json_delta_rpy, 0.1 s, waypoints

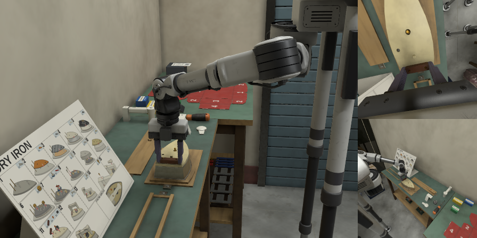R 592 162 875, 0 0 -100, -100 1 0, 55. Base. Camera 361 1178 1399, 18 -92 -36, -98 -18 -3

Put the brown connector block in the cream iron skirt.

{"arm": {"position": {"x": -0.4, "y": 0.1, "z": -0.1}, "rotation": {"roll": 0.1, "pitch": 0.2, "yaw": 0.2}, "grip": 0.59}, "base": {"forward": 0.2, "left": -0.5, "turn_left": 0.0}}
